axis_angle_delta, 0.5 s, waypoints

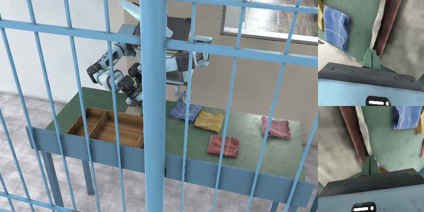R 539 26 37, -3 51 -86, 2 86 51, 2. L 406 27 38, 7 51 -86, -2 -86 -51, 2. Base. Camera 2002 533 1170, -79 -23 -58, -28 96 0

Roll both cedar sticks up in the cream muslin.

right position: 0.0 -0.4 -0.2; rotation: 1.00 -0.04 0.00 4.1; gripper: 0.0
left position: -0.1 -0.7 -0.3; rotation: 1.00 0.09 0.00 3.9; gripper: 0.0
base: 0.0 0.0 0.0
